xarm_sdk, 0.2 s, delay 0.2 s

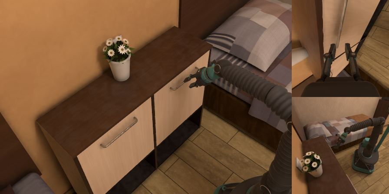R 388 -448 223, 52 -41 -75, -67 35 -66, 26. Camera 550 558 1263, 4 -66 -75, -100 1 -5
arm.set_servo_cartesian([388.1, -447.9, 222.5, -138.6, -5.2, -122.3])
arm.set_gripper_position(234)

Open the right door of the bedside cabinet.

arm.set_servo_cartesian([380.9, -497.5, 192.1, -135.0, -0.4, -133.8])
